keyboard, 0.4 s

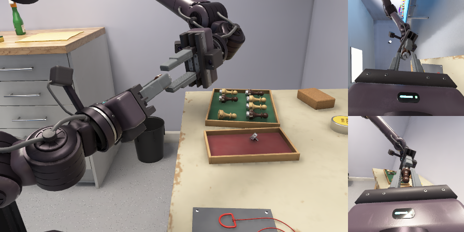R -37 157 464, 59 -17 79, 66 -46 -60, 26. L -14 153 490, -61 13 -78, 14 99 6, 31. Camera 350, -2 43 90, 100 5 0

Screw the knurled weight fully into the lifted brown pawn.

R> k11 e2 l13 x26 L> s1 i11 q2 j13 x15
